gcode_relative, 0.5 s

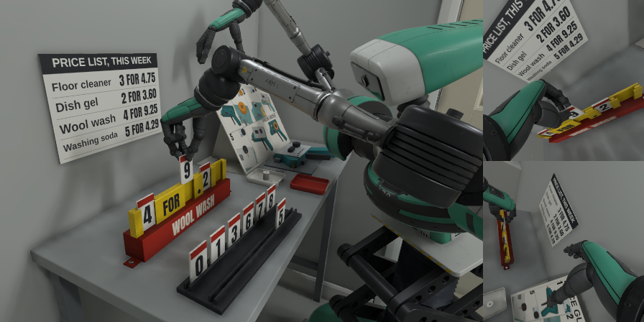R 475 -362 1146, 0 0 -100, 100 0 0, 96, tips 15 -12 123, 21 106 124, 4 106 125, -13 107 122, -28 104 102. L 620 -113 963, 6 -4 -100, -75 66 -7, 0, tips 15 -39 124, 24 -52 125, 6 -54 125, -10 -43 56, -22 -42 51. Base. Camera 695 504 1178, -29 -89 -35, -95 30 2

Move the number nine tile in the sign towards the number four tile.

T2 G91 G1 X-0.3 Y0.4 Z-17.7 A0.5 B-0.2 C-0.5 S0.0
